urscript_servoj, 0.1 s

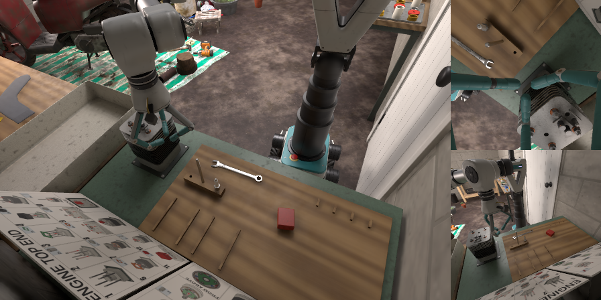R joints 90 66 -81 107 90 -96 129, 559 -389 162, 0 0 -100, 4 -100 0, 18, tips 0 -16 168, 13 8 168, -13 8 168. Torso joints 319. Base. Camera 905 -74 662, -57 -25 -78, -32 94 -7
servoj([1.5670, 1.1496, -1.4114, 1.8666, 1.5697, -1.6772, 2.2504])
rq_move(229)
set_thumb([0.000, -0.016, 0.168])
set_index([0.013, 0.008, 0.168])
set_middle([-0.013, 0.008, 0.168])
set_torso([0.319])
set_base([0.000, 0.000, 0.0000])

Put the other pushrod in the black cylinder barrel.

servoj([1.5550, 1.0447, -1.4269, 1.8957, 1.5561, -1.6600, 2.3570])
set_index([0.014, 0.008, 0.168])
